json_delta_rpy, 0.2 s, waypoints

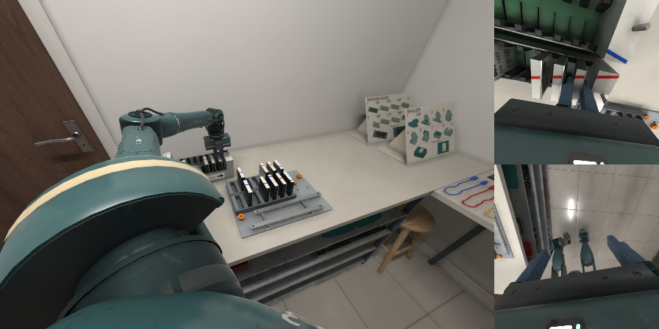R 398 -123 313, 0 0 -100, 0 -100 0, 110. L 356 673 96, 0 -1 -100, 96 -28 0, 14. Base. Head 54 36. Camera 81 71 538, 48 65 -59, 81 -59 0

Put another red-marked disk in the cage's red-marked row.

{"right": {"position": {"x": -0.2, "y": -0.3, "z": 0.0}}, "left": {"position": {"x": 0.2, "y": -0.6, "z": -1.3}, "rotation": {"roll": 0.0, "pitch": -0.2, "yaw": -0.3}, "grip": 0.00}, "base": {"forward": 0.1, "left": -0.2, "turn_left": 0.0}, "head": {"pan": -0.1, "tilt": 0.0}}
